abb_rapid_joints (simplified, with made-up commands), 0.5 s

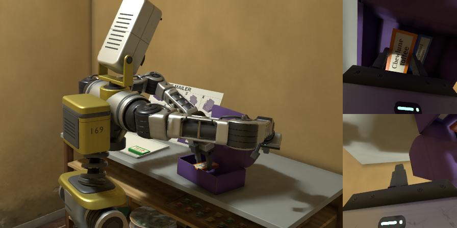R joints 99 65 -108 101 -88 32 -1, 558 -244 176, 60 44 -67, -59 81 0, 0. L joints 92 8 -110 93 -105 71 94, 444 -22 56, 26 2 -97, 6 -100 0, 55. Torso joints 429. Base. Camera -667 -1367 768, 55 79 -28, 83 -56 5
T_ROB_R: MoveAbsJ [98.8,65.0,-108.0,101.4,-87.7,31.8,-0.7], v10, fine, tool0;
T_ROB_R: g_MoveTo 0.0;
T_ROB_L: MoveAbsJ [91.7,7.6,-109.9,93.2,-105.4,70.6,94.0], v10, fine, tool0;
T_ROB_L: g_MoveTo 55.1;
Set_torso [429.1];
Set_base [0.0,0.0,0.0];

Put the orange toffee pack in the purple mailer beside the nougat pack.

T_ROB_R: MoveAbsJ [98.7,65.0,-108.0,101.3,-87.6,31.8,-0.8], v10, fine, tool0;
T_ROB_R: g_MoveTo 0.5;
T_ROB_L: MoveAbsJ [87.4,6.6,-112.5,90.6,-109.4,67.6,94.8], v80, fine, tool0;
T_ROB_L: g_MoveTo 70.1;
Set_base [0.0,0.1,0.0];
